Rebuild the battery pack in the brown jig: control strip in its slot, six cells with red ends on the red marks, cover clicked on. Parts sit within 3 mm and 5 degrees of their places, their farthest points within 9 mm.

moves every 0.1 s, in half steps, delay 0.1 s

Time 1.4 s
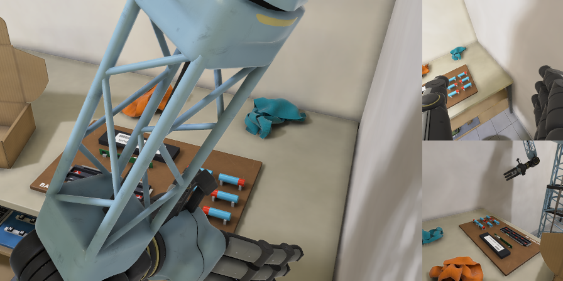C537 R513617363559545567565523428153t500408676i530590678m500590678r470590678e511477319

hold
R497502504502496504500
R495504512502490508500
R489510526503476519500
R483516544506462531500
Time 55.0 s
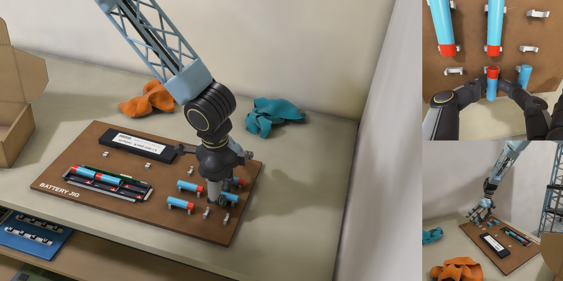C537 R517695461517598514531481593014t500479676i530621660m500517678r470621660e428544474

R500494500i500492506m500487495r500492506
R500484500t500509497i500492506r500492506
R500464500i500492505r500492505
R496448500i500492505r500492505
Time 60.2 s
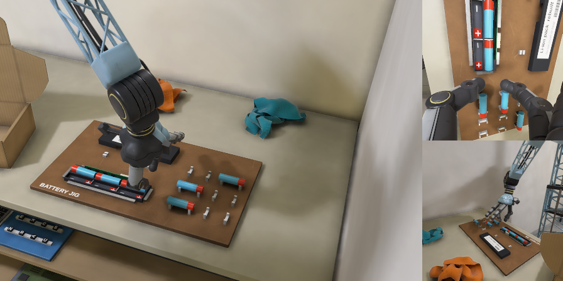C537 R476682459502596527534474590027t500474676i530623659m500524678r470624658e409532480

R581518461488496499500e560530485
R552520474
R526516486495500498500
R509510495497500499500
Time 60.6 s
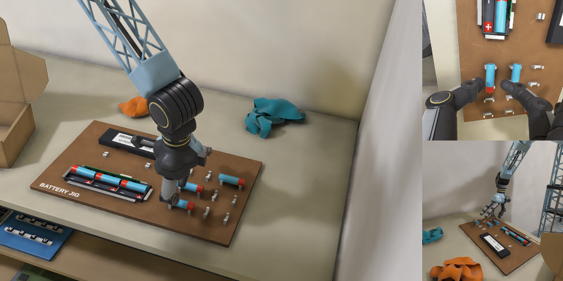C537 R491686451501598521532480593027t500474676i530624657m500524678r470625657e419537478

hold
R500502500
hold
hold
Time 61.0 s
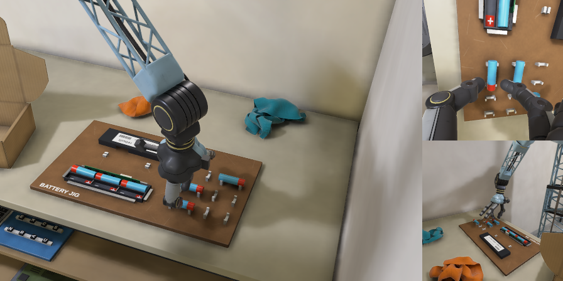C537 R491687451501598520532481593027t500474676i530624657m500524678r470625657e419537478

R498502501
R498508501500502500500
R497518504
R498526505500502500500
R498530505
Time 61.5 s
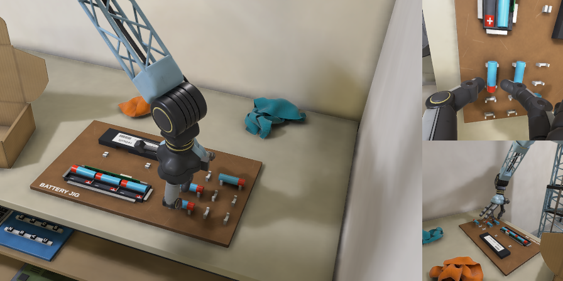C537 R491689451501598519532481593027t500474676i530624657m500524678r470625657e420539477

R501530506e501524493
R500522504
R499512503
hold
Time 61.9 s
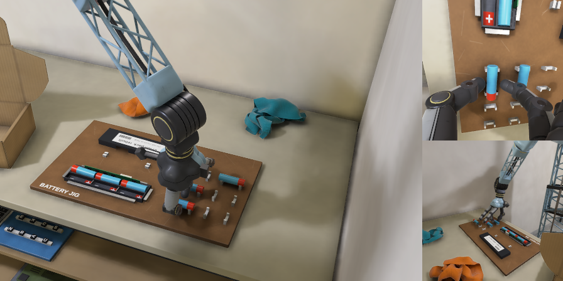C537 R491695452501598519533481593027t500474676i530624657m500524678r470625657e420542476

Rt500499500
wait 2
Rt500504500m500497500
Rt500505500m500495500
Rt500505500
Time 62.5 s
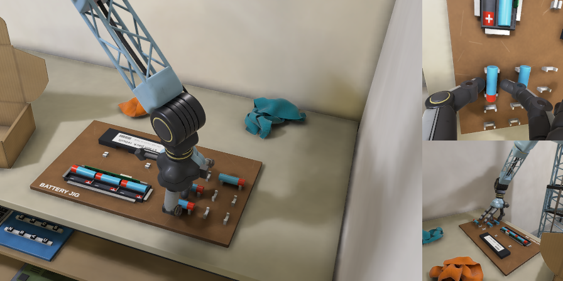C537 R491695453502598519533481593024t500475676i530624657m500523678r470625657e420542476

Rt500505500m500495500
Rt500505500m500495500
Rt500500499m500495500
Rt500502499i500500501m500496499r500499501
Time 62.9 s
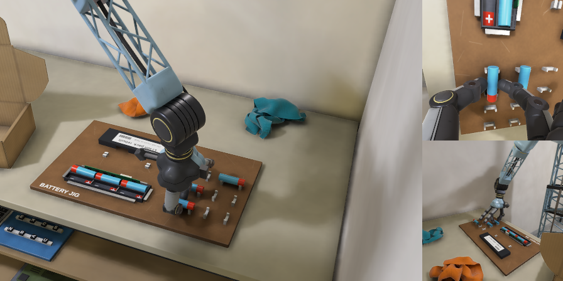C537 R491695453502598519533481593016t500480676i530624657m500518679r470625657e420542476

Rt500506497i500495504m500492496r500495504
Rt500510497i500493506m500488495r500493506
Ri500489509r500492506
R500496500i500493505r500492506
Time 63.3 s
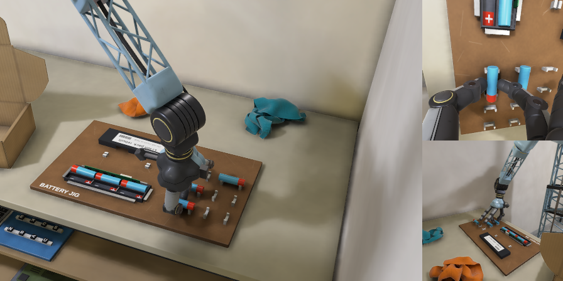C537 R491695453502598519533481593014t500480676i530616664m500517678r470619661e420543476

R500492500i500495503m500488495r500492506
R500478500i500498501r500492505
R499458498i500501499r500492505
R490446503r500492505e476458515
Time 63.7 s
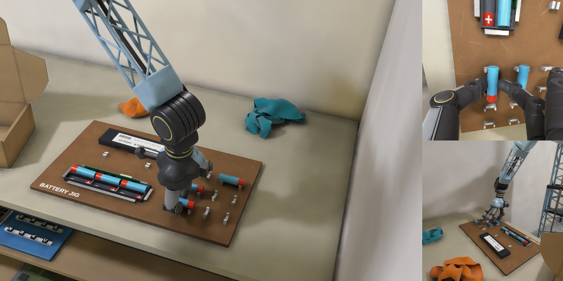C537 R491692453502598520533481593014t500480676i530604673m500517678r470609668e419539477

R473444508501500497500i500504497r500492505
R443458517502500495500r500492505
R412476527501500490500i500505497r500493504e398470517
R386492532502498487500e385466515
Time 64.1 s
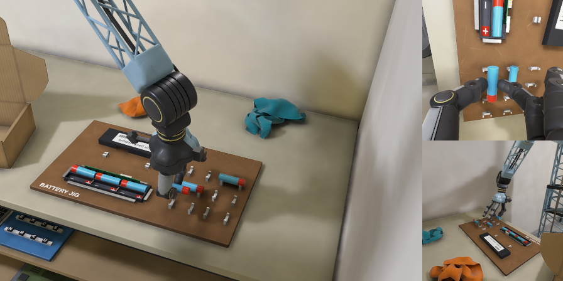C537 R483682455504598521532479592014t500480676i530602674m500517678r470600674e406531481

R366498538503496485500e409440513
R358500541503498485500e435422510
R355502542503498485500e438424507
R356504541503498485500e430440501
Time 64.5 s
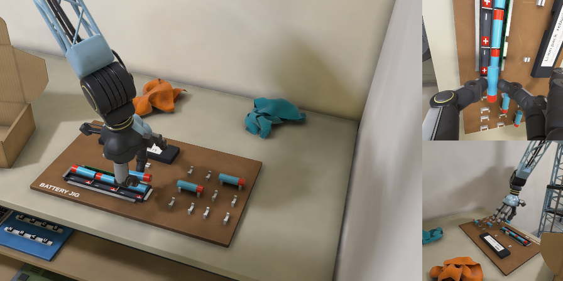C537 R457682463514596523529474592014t500480676i530608671m500517678r470597676e390518483

R359506542503498485500e425460495
R378510535502498487500e417480490
R403516527502498492500
R437518518502498495500
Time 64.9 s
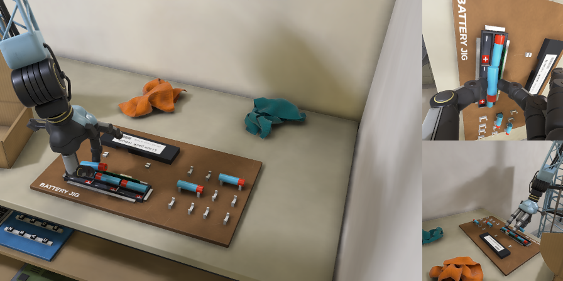C537 R430683471524594525524469592014t500480676i530608670m500517678r470597676e372514481

R466518509
R489512506
hold
hold
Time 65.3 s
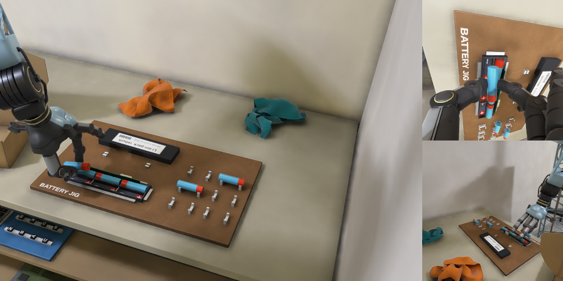C537 R424687473525593526523468592014t500480676i530608670m500517678r470597676e367516480

hold
hold
R500500500
R500504500501502497500
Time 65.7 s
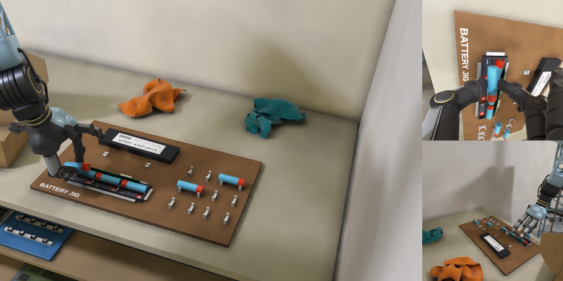C537 R424687473525593526523468592014t500480676i530608670m500517678r470597676e367516480

R498508501
R497514499
R498518501500502500500
R500522500
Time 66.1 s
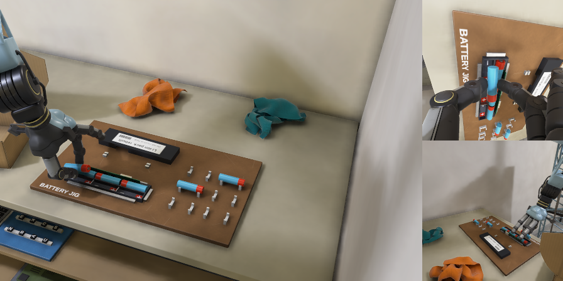C537 R424689473526593526524468592014t500480676i530608670m500517678r470597676e365519479

R500520500
R500516500
R496508502
R495502503
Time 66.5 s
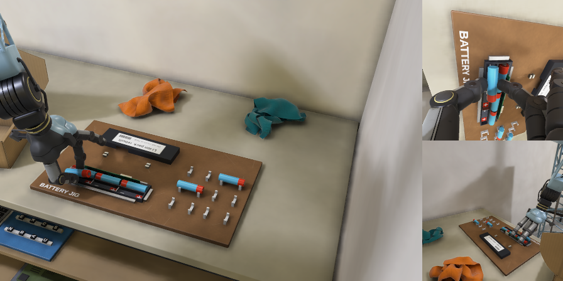C537 R424693473526593525524468592014t500480676i530608670m500517678r470597676e365522479

hold
R498500501
hold
hold
Rt500505498m500494498
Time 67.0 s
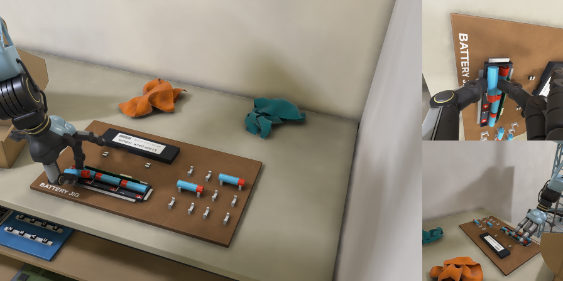C537 R423693473526593525524468592014t500480676i530608670m500517678r470597676e364522478

R498500501t500500501m500499500
Rt500499500m500501500
Rt500499500
R498502501t500499500m500501500
Rt500498500m500501500
Rt500494500i500501499m500505500r500502499
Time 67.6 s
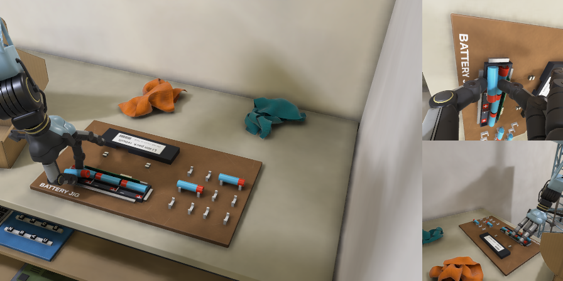C537 R423693473526593525524468592016t500479676i530608670m500518678r470597676e364522478

R498498501t500493499i500508494m500507500r500514492
R500488500t500493500i500511492m500508501r500520487
R502476499i500510492m500505501r500520487
R506462499t500499500i500506495m500501500r500514490
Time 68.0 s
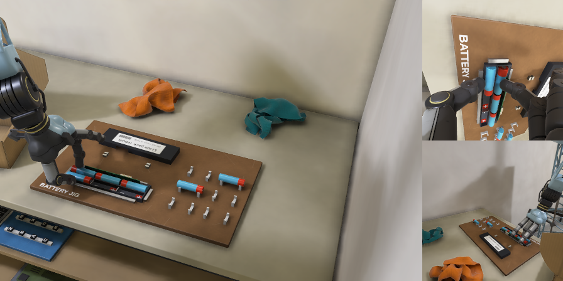C537 R423691473526593526524468592029t500473676i530613667m500525678r470612667e364520479

R517456498t500501500i500507494m500499500r500509493
R544460497500500504500i500509493
R574472494498500508500m500499500r500502498e596470521
R609486491497502511500m500499500e608490519
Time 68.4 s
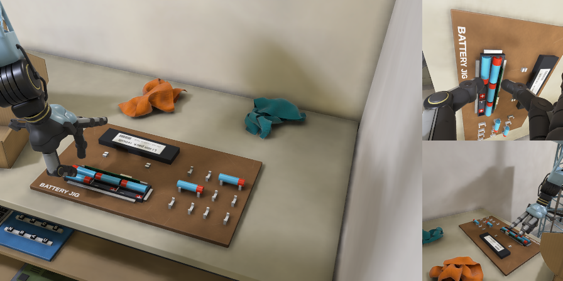C537 R428683473525593526525468591029t500473676i530622659m500525678r470623658e374512481

R632496488496502514500r500502498e607512513
R644498485497500515500e609528507
R649500485497500515500e597538502
R644498485497500515500e580546497
